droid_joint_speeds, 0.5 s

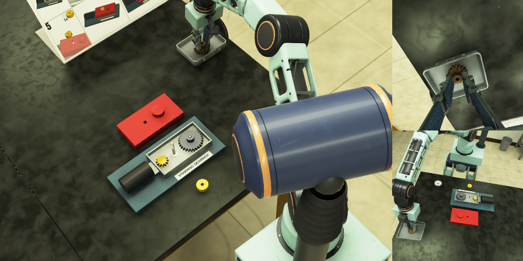R joints 31 61 31 55 -29 59 -2, 716 -198 43, 20 -1 -98, 3 100 0, 21. Torso joints 397. Base. Camera -291 432 1295, 49 -27 -83, -59 -80 -9

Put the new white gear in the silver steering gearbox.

[0.00, 0.00, 0.00, 0.00, 0.00, 0.00, 0.00, 0.71, 0.000, 0.000, 0.000, 0.000]
